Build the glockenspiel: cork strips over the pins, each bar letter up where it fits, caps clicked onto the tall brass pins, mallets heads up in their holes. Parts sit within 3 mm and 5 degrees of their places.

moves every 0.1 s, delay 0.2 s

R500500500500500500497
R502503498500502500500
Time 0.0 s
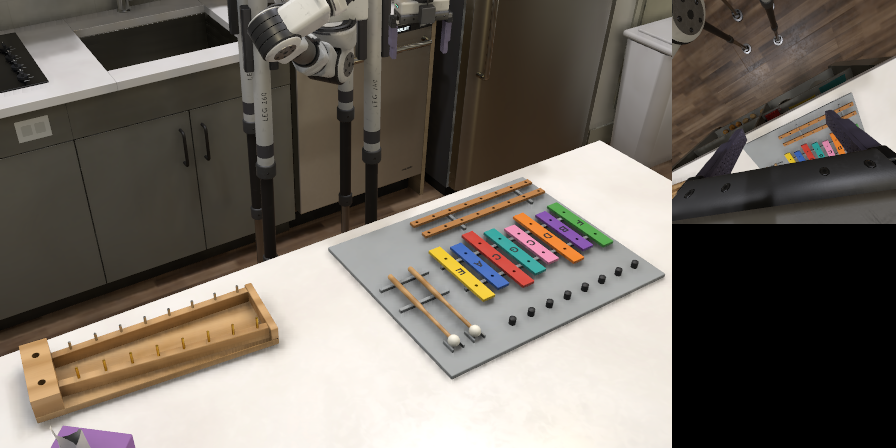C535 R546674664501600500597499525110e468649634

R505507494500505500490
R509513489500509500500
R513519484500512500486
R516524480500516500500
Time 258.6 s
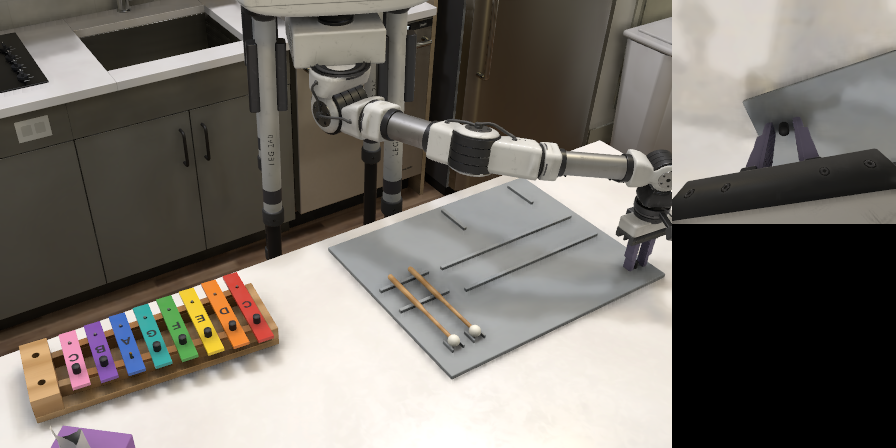C535 R656753571500600500409500457026e567687581

hold
hold
hold
hold
R500495500
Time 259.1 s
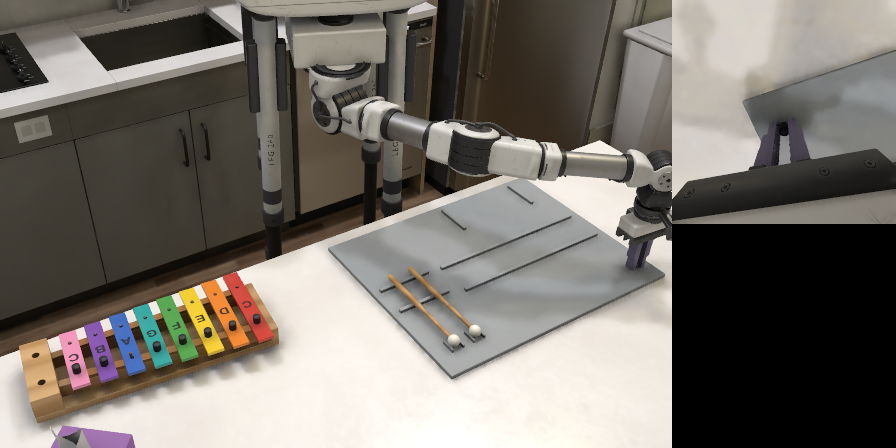C535 R656753571500600500409500457013e567687581

R500488500
R500483500
R500482500
R500485500
R500488500
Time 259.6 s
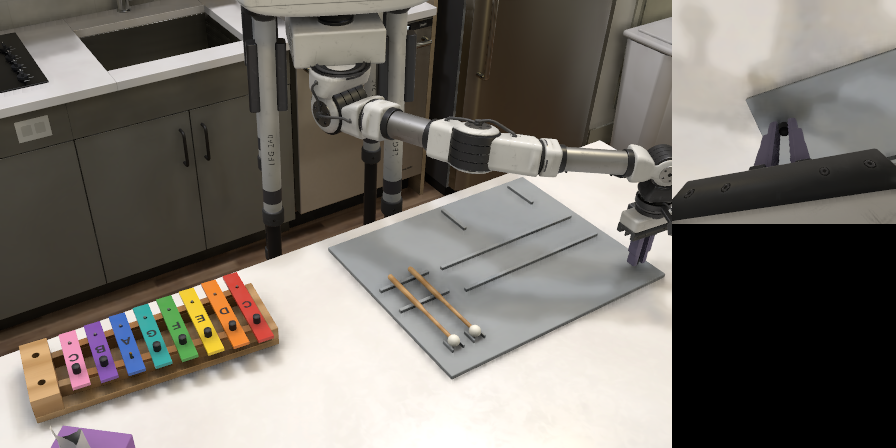C535 R657749571500600500409500457013e567685581

R500493501
hold
hold
hold
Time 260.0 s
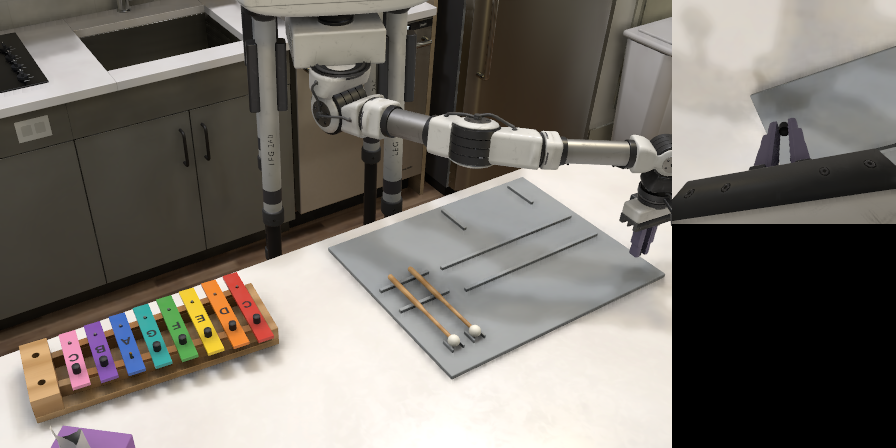C535 R657744571500600500409500457013e567683581

R499492499
R497482499
R489471497
R479467494
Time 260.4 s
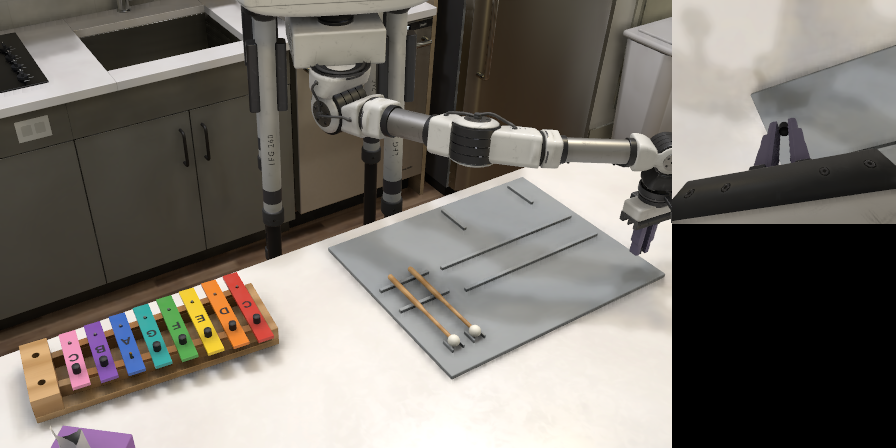C535 R656742571500600500410500457013e567682581

R465473489500501500500
R453484486
R446494484
R443499484
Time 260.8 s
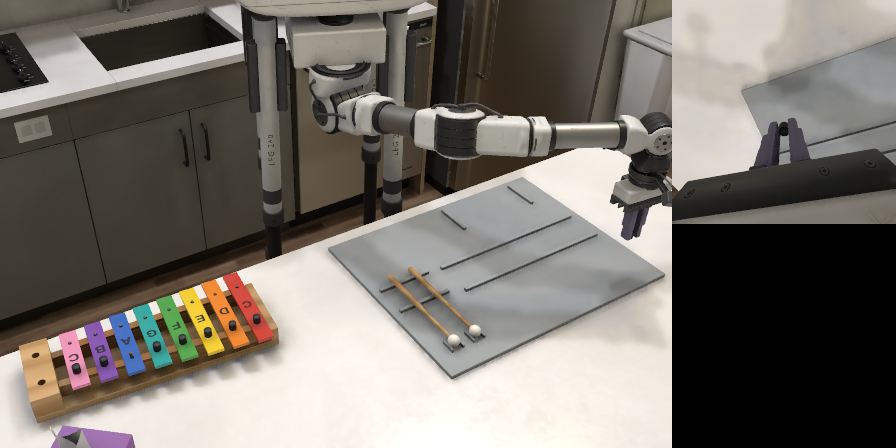C535 R646731568500600499409500458013e558675575

R443501484
R443501484
R443501483
R444501483
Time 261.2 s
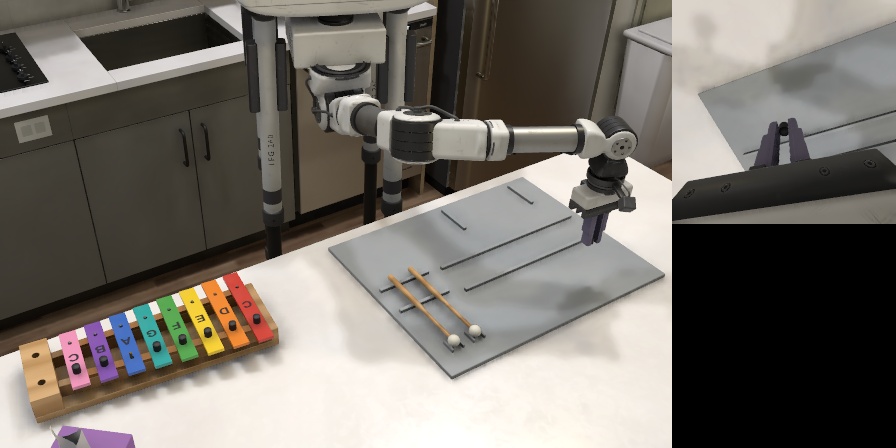C535 R624729562501600499409500458013e536670563

R444501484501500501500
R444500484
R444500484e446500497
R444500484
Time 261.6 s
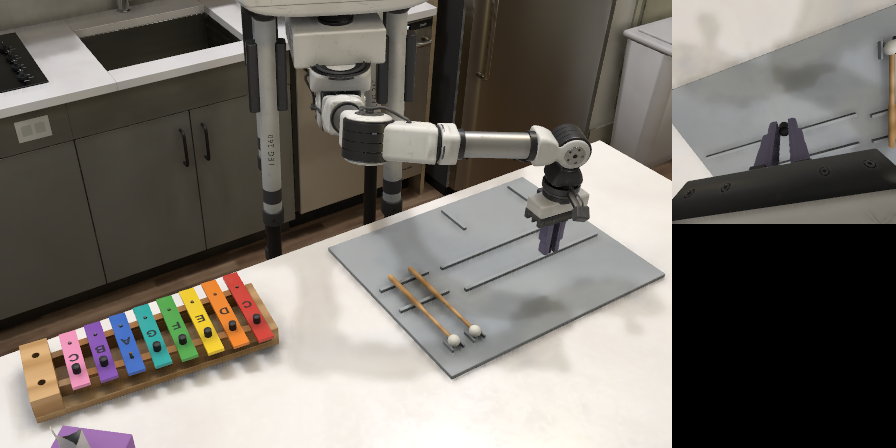C535 R601730555500600500409500458013e513667558

R443501484
R444500484
R444500484
R444500484
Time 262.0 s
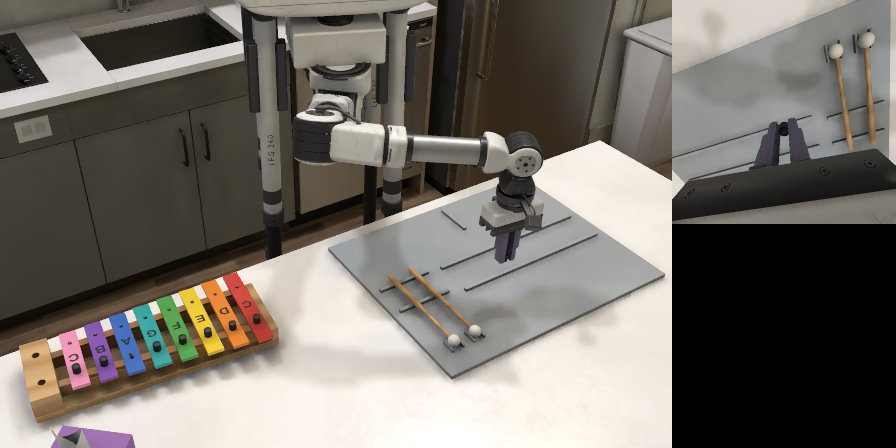C535 R578730549501600500409500458013e491667558

R444501484
R444501484
R444500484501500501500
R444500484
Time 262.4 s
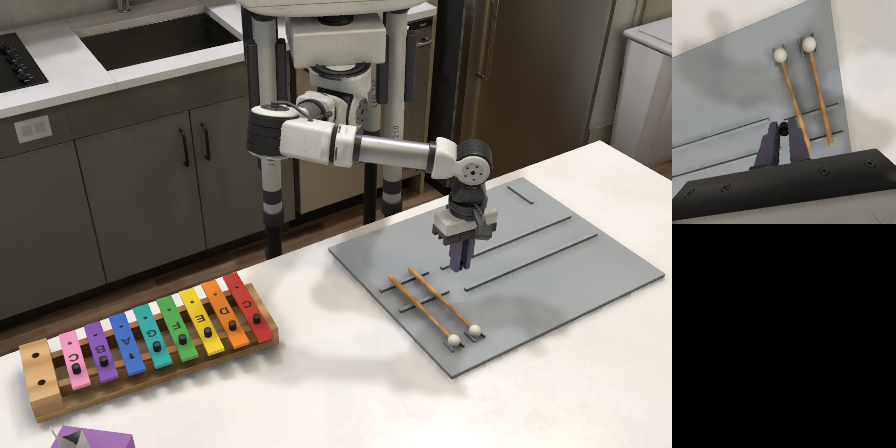C535 R556730542501600499409500458013e471667563

R444500484e459506523
R444500484e461508524
R444500484
R444500484
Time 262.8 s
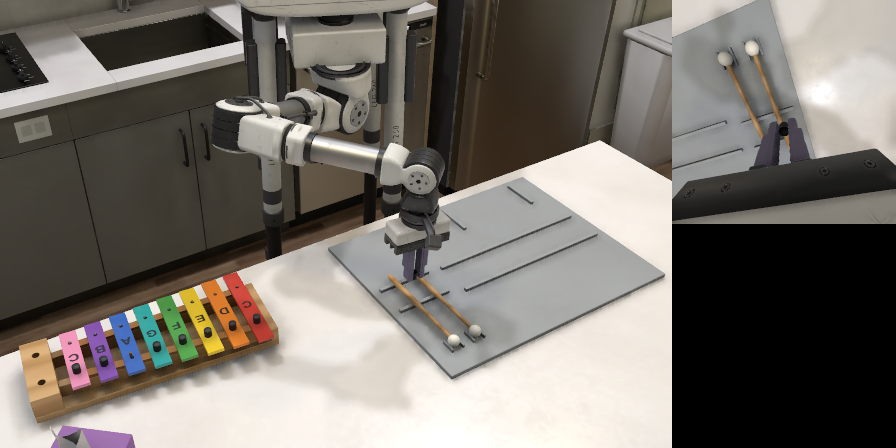C535 R533730536500600500409500458013e453668572

R444500484
R444500484
R444500484
R444500485
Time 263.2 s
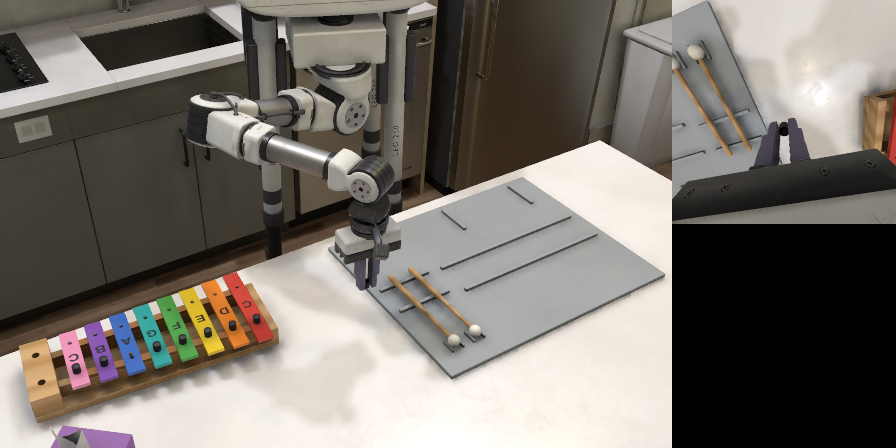C535 R511730529500600500409500458013e440671582

R444500485
R444500484
R444500484
R444500484
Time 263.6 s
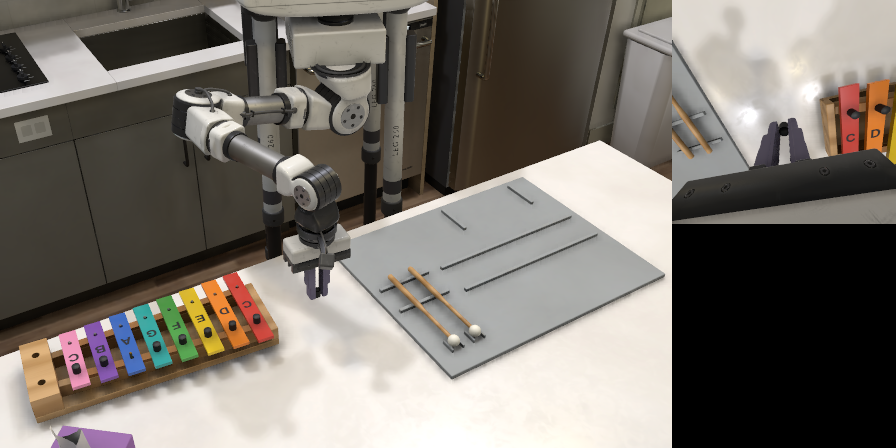C535 R488729523500600500409500458013e431673592

R444500484
R444500484501500500500
R445500484
R446500485
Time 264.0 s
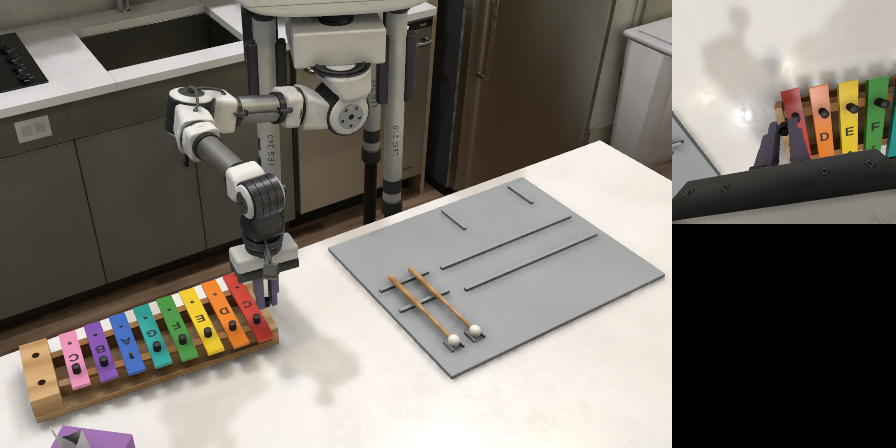C535 R466729516500600499409500458013e427675598

R450499486
R454499487
R461499489
R466500490
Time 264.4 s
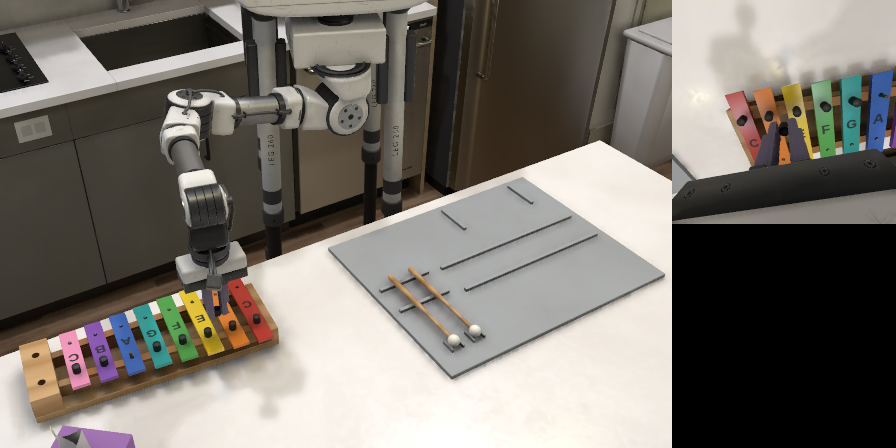C535 R444729510501600500409501458013e426677599

R473500492
R479500494
R486500496
R491500497
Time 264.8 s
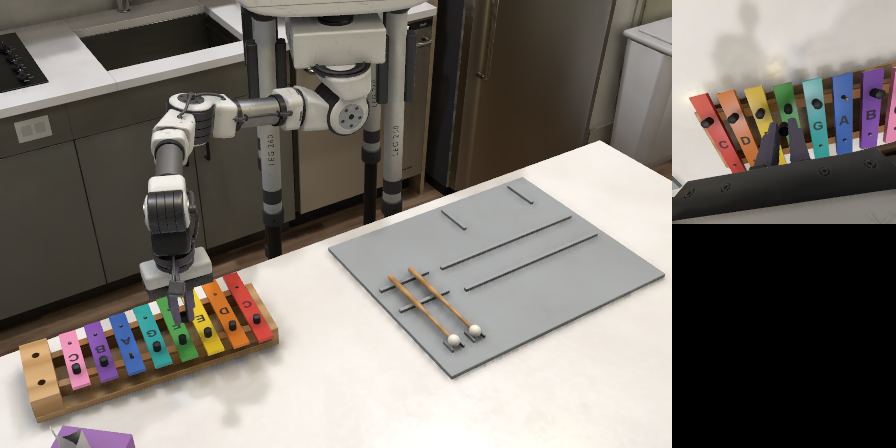C535 R431730507500600500409501458013e427678597

R495500498
hold
R500500500
hold
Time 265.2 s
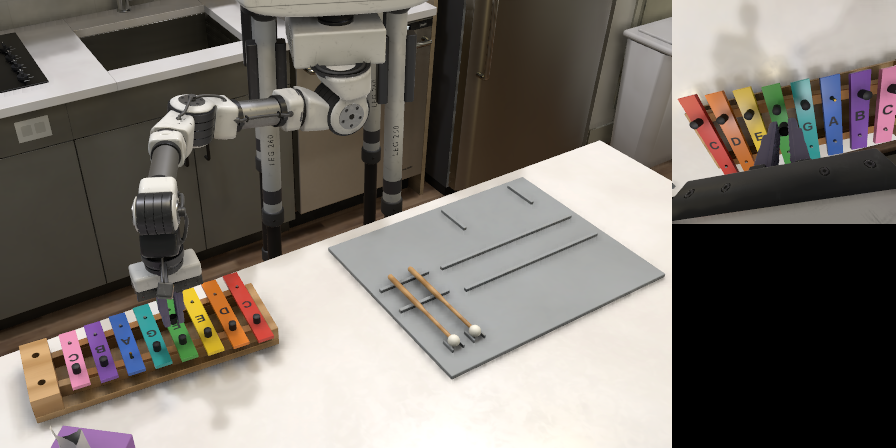C535 R428730506500600500409500458013e427678596

hold
B501498500
B504491500
B507481501
B511471501
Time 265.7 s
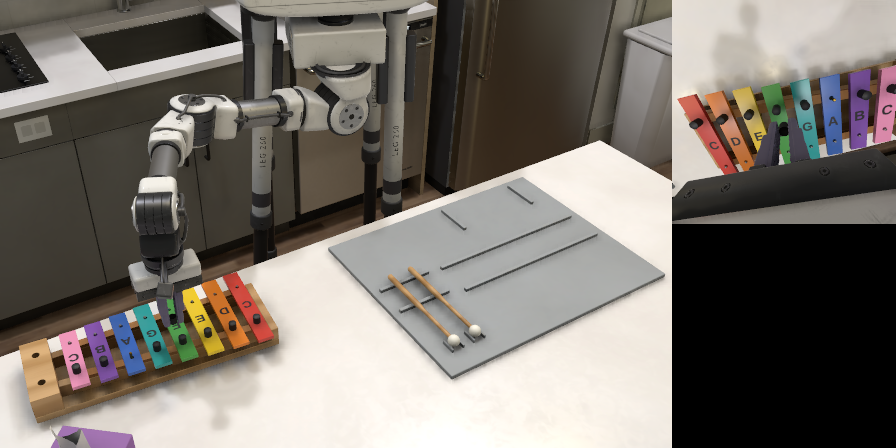C535 R428729505500600500409500458013e427678595

B513466501
B514465501
B512468501
B509475501
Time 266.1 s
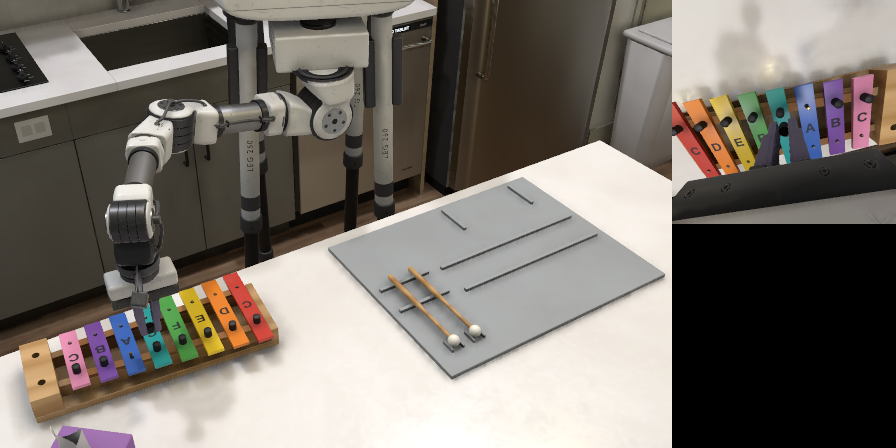C535 R417730499500600500409500458013e418678590

B505485501
hold
hold
hold
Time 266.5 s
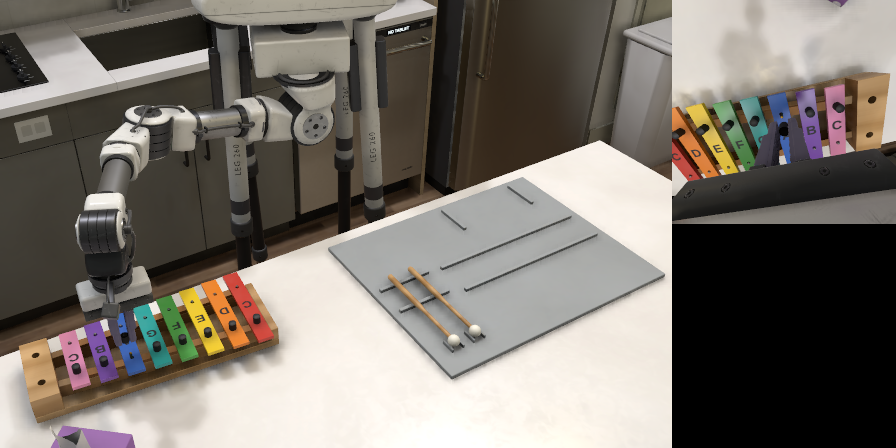C535 R409730494500600500409500458013e408678585

hold
hold
hold
hold
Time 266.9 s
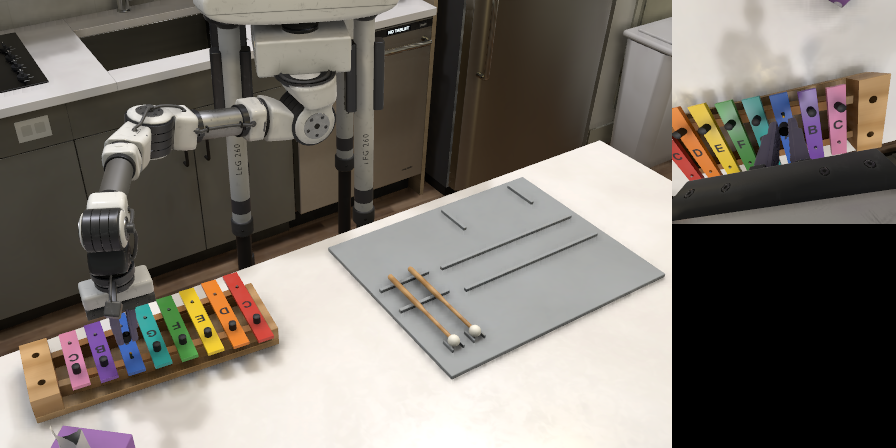C535 R410730495500600500409500458013e409678585

R500505500
R500511500
R501514500
R501512501
R500508501
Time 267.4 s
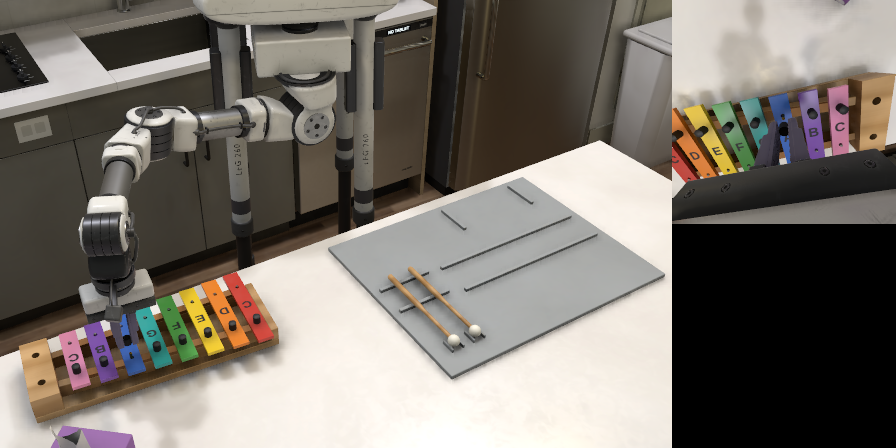C535 R410732495500600500409500458013e408679585

R500506500
R500503500
hold
hold
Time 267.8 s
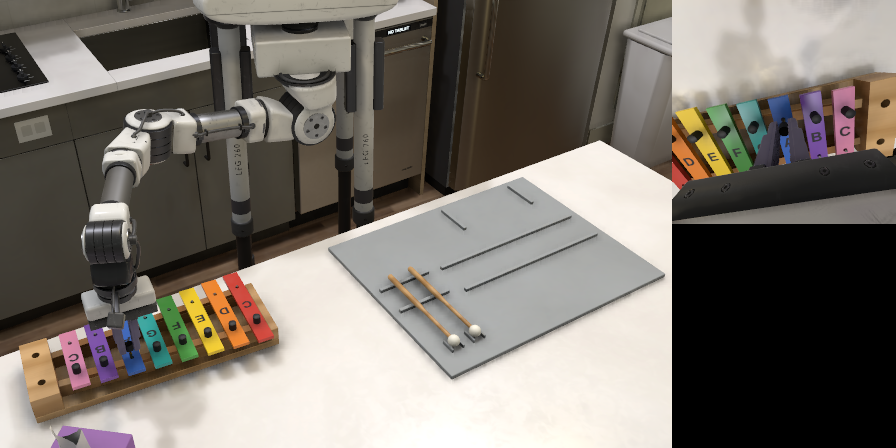C535 R410736495500600500409500458013e408681585

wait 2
R500501499
R501502500
R501504500
R500505500
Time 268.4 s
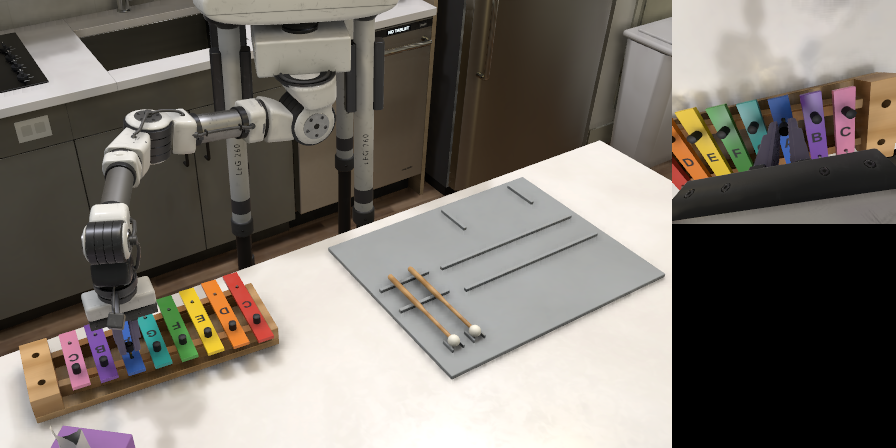C535 R410736495500600500409500458013e408681585

R500506500
R500507500
R500507500
R500507500
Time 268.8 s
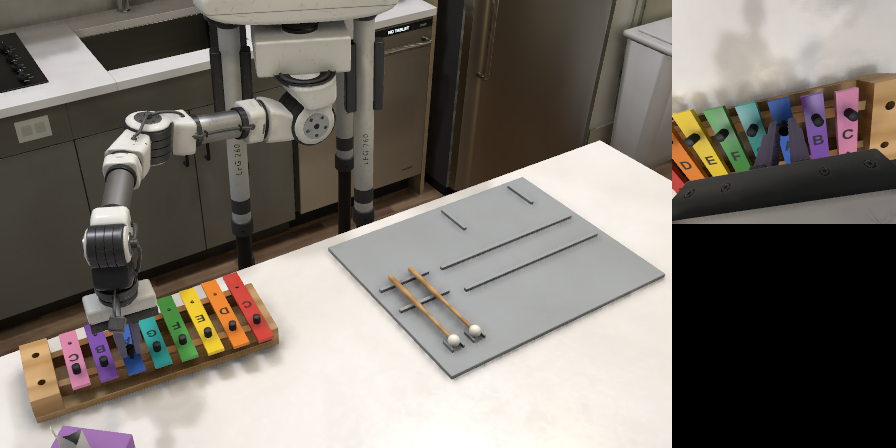C535 R410737495500600500409500458013e408682585

R500506500
R500506500
R500509500
R500511500
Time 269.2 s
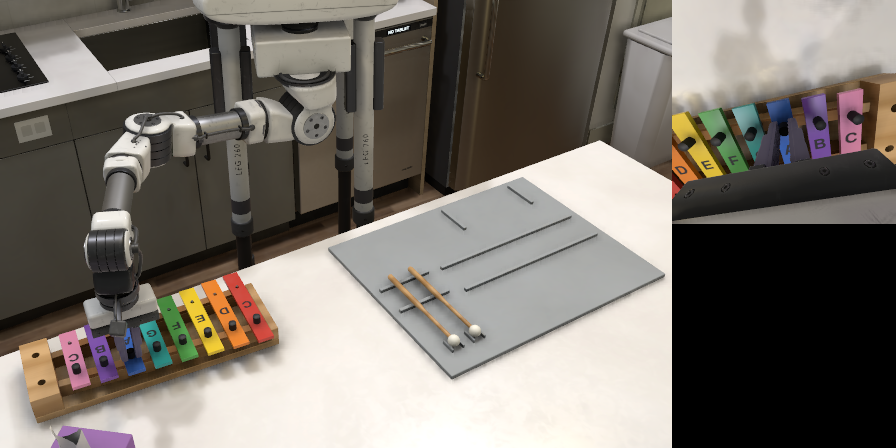C535 R410739495500600500409500458013e407683585

R500512500
R500501499500500500500
hold
hold
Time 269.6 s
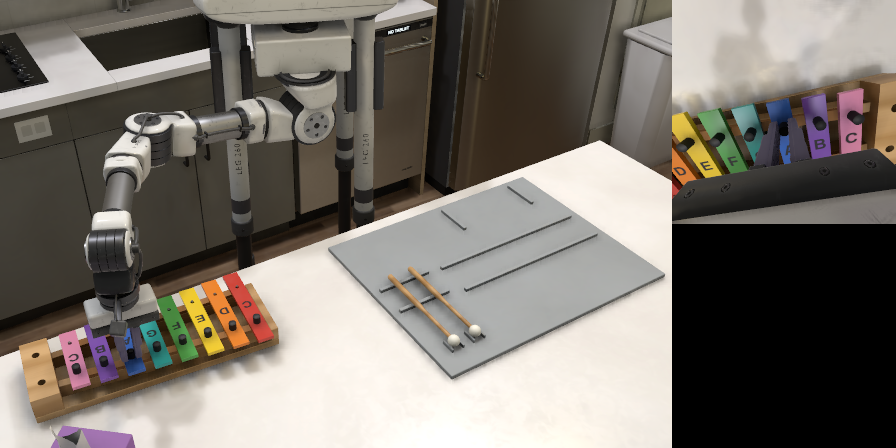C535 R410740495500600499409500458013e407683585

hold
hold
hold
R501501500500500500511
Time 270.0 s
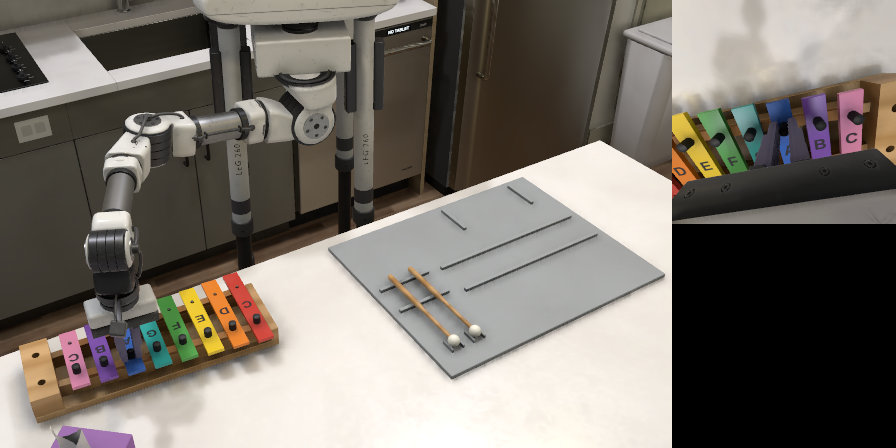C535 R410740495500600500409500458013e407683585

hold
hold
hold
hold
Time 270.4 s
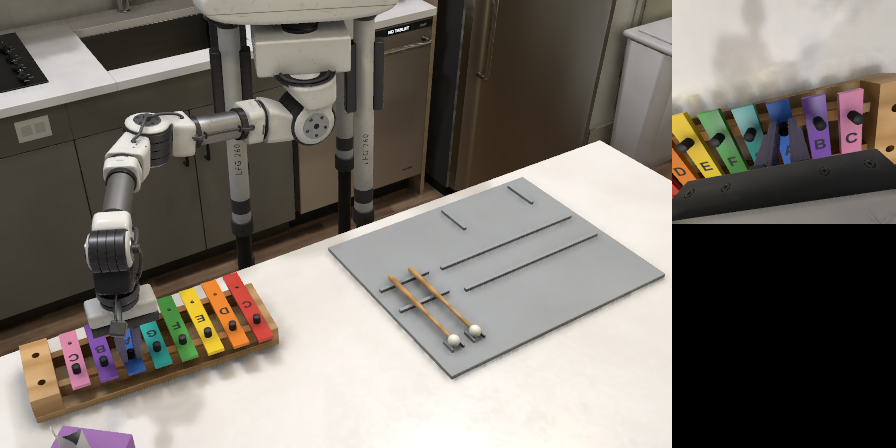C535 R410740495500600499409500458020e407683585

R500494500
R501485500
R506474501500496500500
R512467503500492499506
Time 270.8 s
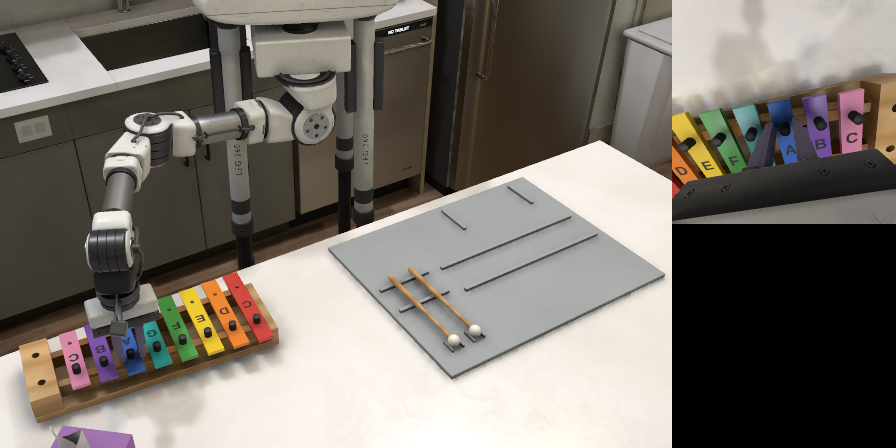C535 R410739495500600500409500458024e407683585

R520471504500487499500
R526483506499483498509
R530495506499480498500
R531500507499479498504
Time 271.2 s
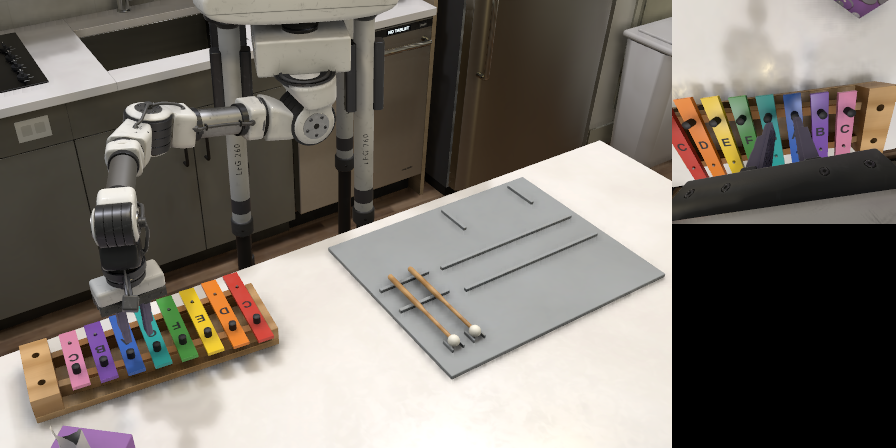C535 R416727496501600499416500446032e408677586

R531500506499479498500
R531500507499480497503
R530501507500480497500
R531501507500480498503
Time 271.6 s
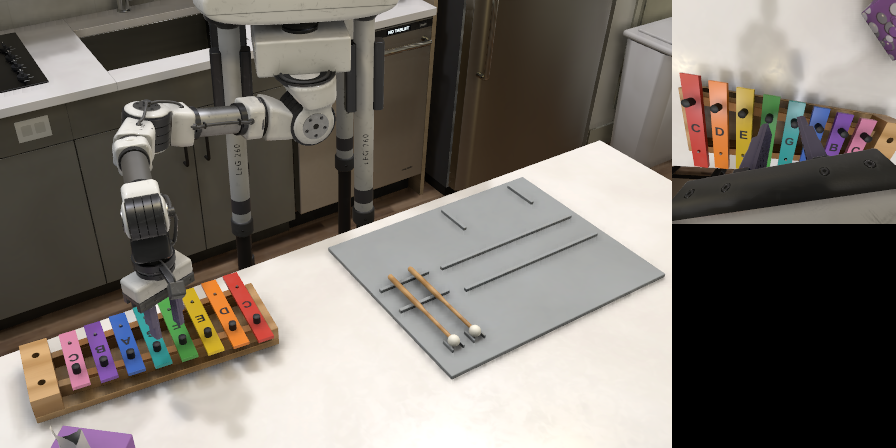C535 R429727499504600498435501424040e407677588

R531500506499480498500
R531500507499480498504
R530501507499479497500
R531500507499479497503
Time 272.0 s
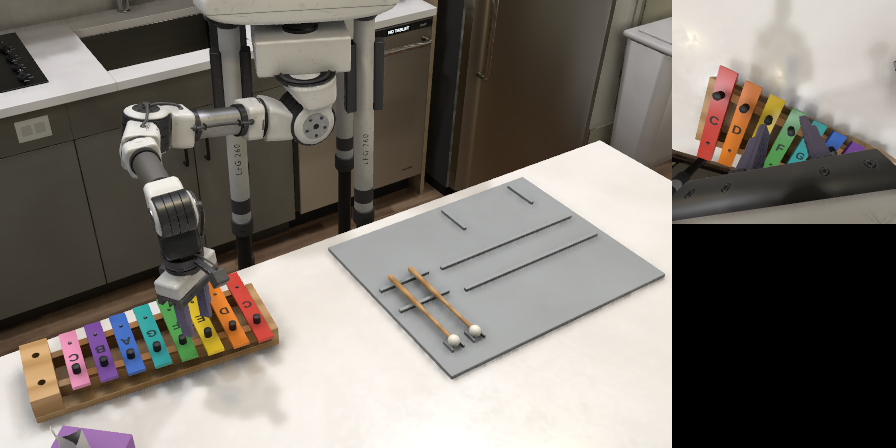C535 R441727501507600498458501409047e407678587

R531500507499480498500
R531500507500480498500
R531501507501480498500
R531500507501480497500
